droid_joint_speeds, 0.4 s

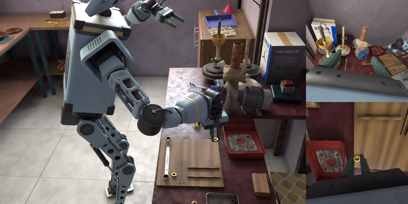R joints 47 62 -37 96 60 -87 -63, 452 -470 848, 6 -9 -99, -99 9 -7, 18. L joints 65 55 -28 130 -110 57 14, 491 166 1180, 64 -67 -39, -72 -69 0, 90. Torso joints 473. Base. Camera -49 -1456 1773, 18 82 -55, 97 -25 -6

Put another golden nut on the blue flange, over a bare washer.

[-0.06, 0.12, -0.12, 0.42, -0.43, 0.12, -0.13, 1.00, 0.00, 0.00, 0.00, 0.00, 0.00, 0.00, 0.00, 0.18, 0.000, 0.000, 0.000, 0.000]
